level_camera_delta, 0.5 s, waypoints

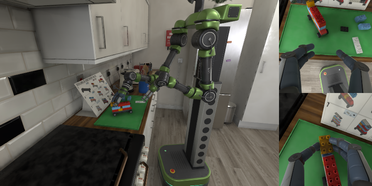R -196 438 949, -62 79 3, -20 -19 96, 24, tips 0 -21 144, 12 18 145, -12 22 146. L 40 410 988, -60 79 13, 21 0 98, 57, tips 0 37 145, 12 -37 146, -12 -36 147. Base. Camera 1460, 0 35 94, 100 0 0

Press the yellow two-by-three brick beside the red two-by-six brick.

R508505504497494508485t500518494i500489496m500480492 L500500500500500500501t500501499i500500500m500500500 B500500500
